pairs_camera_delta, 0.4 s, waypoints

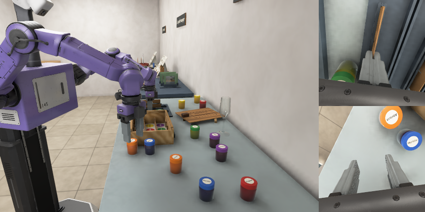R -93 106 747, 1 95 30, 63 -24 74, 51. L -56 25 1250, 1 95 30, -10 -30 95, 2. Base. Camera 434, -1 -95 -30

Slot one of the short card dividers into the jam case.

R: position x=+0 y=+0 z=+0 | L: position x=+1 y=-24 z=-9 rotation rx=+0.0 ry=+0.0 rz=-0.1 grip=-2
